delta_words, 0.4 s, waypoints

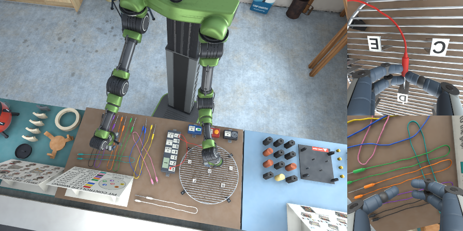R -403 1433 436, 0 100 0, -41 0 -91, 22, tips 0 -20 130, 12 19 131, -12 19 131. L 234 1467 302, -15 99 2, 97 15 -21, 1, tips 0 8 126, 12 -12 130, -12 -7 129. Base. Camera 2389, 0 91 41, 100 0 0

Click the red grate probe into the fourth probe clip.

R down 1 near 1 close 1t500500500i500500500m500500500 L away 1 tipaway 0 open 8t500504500i500495501m500495500 B500500500
